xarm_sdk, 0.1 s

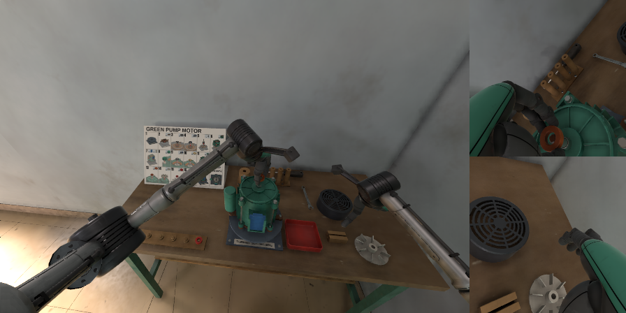R 502 -352 147, -5 6 -100, 63 -77 -8, 96, tips 15 -37 106, 21 129 107, 3 130 108, -13 131 105, -30 124 84. L 525 -24 271, 0 0 -100, -94 34 0, 23, tips 16 -26 124, 24 -64 125, 6 -64 125, -10 -43 56, -22 -42 51. Base. Camera 108 10 648, 81 9 -59, 11 -99 0
right.set_servo_cartesian([501.6, -351.6, 147.4, -175.3, -0.1, 39.4])
right.set_gripper_position(850)
right.move_thumb(15.3, -36.7, 106.4)
right.move_index(21.0, 129.2, 107.3)
right.move_middle(3.5, 130.1, 108.0)
right.move_ring(-12.7, 130.7, 104.6)
right.move_little(-30.4, 124.4, 84.2)
left.set_servo_cartesian([524.9, -24.3, 270.7, -179.8, 0.0, -110.1])
left.set_gripper_position(206)
left.move_thumb(15.6, -26.0, 124.4)
left.move_index(23.9, -64.3, 125.1)
left.move_middle(5.8, -64.2, 124.8)
left.move_ring(-9.9, -43.3, 56.0)
left.move_little(-21.8, -41.8, 51.1)
base.move(0.0, 0.0, 0.0)

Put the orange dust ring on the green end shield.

right.set_servo_cartesian([501.4, -351.5, 147.5, -175.3, -0.1, 39.3])
right.move_thumb(15.3, -36.4, 105.5)
right.move_index(20.9, 129.3, 107.3)
right.move_middle(3.5, 130.2, 108.0)
right.move_ring(-12.6, 130.9, 104.5)
right.move_little(-30.3, 125.4, 83.0)
left.set_servo_cartesian([524.0, -24.1, 264.5, -179.8, 0.0, -110.1])
left.set_gripper_position(72)
left.move_thumb(16.5, -35.2, 122.4)
left.move_index(23.1, -59.1, 123.5)
left.move_middle(5.7, -60.3, 123.3)
left.move_ring(-10.2, -42.8, 55.5)
left.move_little(-21.2, -41.1, 51.7)
base.move(-0.1, 0.0, 0.0)
